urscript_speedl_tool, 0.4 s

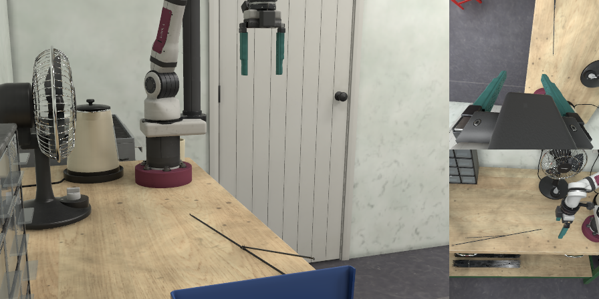R 89 55 1205, 1 100 -1, -95 1 -30, 77. Camera 398, 0 20 98, 100 0 0

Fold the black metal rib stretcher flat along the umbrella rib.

speedl(in_tool([0.206, 0.030, 0.121, 0.04, 0.28, -0.07]), a=5)
rq_move(19)
